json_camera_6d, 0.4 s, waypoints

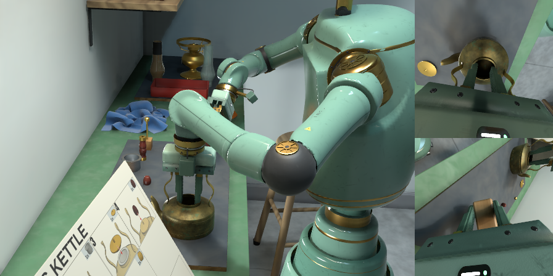R 15 -5 1500, -29 89 -34, -19 -40 -90, 40. L -41 134 1193, -3 92 39, 99 7 -9, 29. Base. Camera 681, 4 -92 -39
{"right": {"position": [0.015, -0.005, 1.500], "rotation": [0.939, 0.195, -0.283, -0.186, -0.405, -0.895], "gripper": 0.040}, "left": {"position": [-0.041, 0.134, 1.193], "rotation": [0.113, -0.388, 0.915, 0.993, 0.072, -0.093], "gripper": 0.029}, "base": [0.000, 0.000, 0.000]}

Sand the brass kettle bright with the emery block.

{"right": {"position": [0.011, 0.017, 1.481], "rotation": [0.760, 0.497, 0.419, 0.565, -0.188, -0.803], "gripper": 0.030}, "left": {"position": [-0.041, 0.134, 1.192], "rotation": [0.114, -0.388, 0.915, 0.993, 0.071, -0.093], "gripper": 0.039}, "base": [0.000, 0.000, 0.000]}
